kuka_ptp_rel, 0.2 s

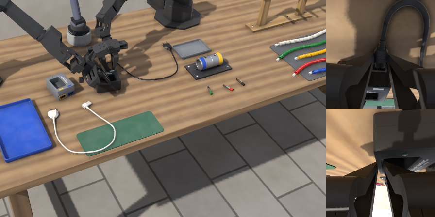R joints 47 18 116 76 19 -95, 351 -63 848, 20 68 -70, -96 29 1, 7. L joints 73 34 81 -19 57 68, 269 -10 824, 31 -6 -95, 24 97 1, 18. Camera 1464 -692 1910, -57 46 -68, 58 82 6

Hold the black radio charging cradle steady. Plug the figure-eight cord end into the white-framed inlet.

R: GRIP(0.0)
L: PTP_REL {A1 -0.39, A2 0.17, A3 -0.35, A4 0.06, A5 0.20, A6 -0.31}
L: GRIP(7.6)
